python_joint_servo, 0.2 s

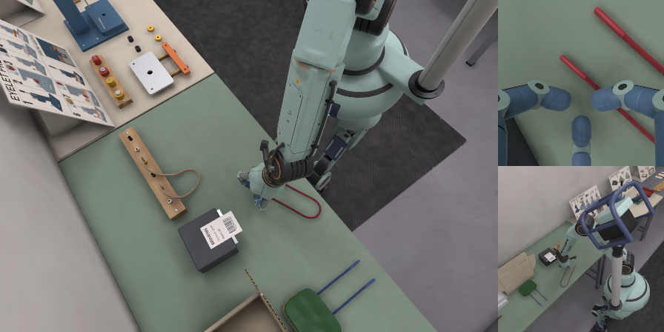R joints -22 34 117 -51 29 -48, 420 95 31, 16 -29 -94, -42 85 -33, 21, tips 0 -18 132, 16 9 133, -16 10 132. Torso joints 276. Base. Camera 602 326 856, -24 -33 -91, -76 65 -4
arm.servo_j([-0.387, 0.600, 2.040, -0.885, 0.503, -0.837])
arm.gripper.move(0.021)
arm.move_thumb(0.000, -0.018, 0.132)
arm.move_index(0.016, 0.009, 0.133)
arm.move_middle(-0.016, 0.010, 0.132)
torso.move(0.276)
base.move(0.000, 0.000, 0.000)

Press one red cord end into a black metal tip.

arm.servo_j([-0.371, 0.610, 2.043, -0.899, 0.496, -0.838])
arm.move_thumb(0.000, -0.019, 0.133)
